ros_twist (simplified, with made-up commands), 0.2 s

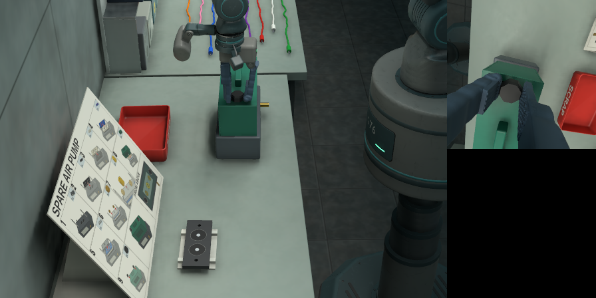R 526 -73 180, 0 0 -100, 92 -39 0, 29. Camera 965 1348 1146, -22 -77 -60, -95 30 -2

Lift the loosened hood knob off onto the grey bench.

twist: {linear: {x: 0.000, y: 0.005, z: -0.003}, angular: {x: -0.01, y: -0.02, z: 0.36}}
gripper: {position: 0.001}
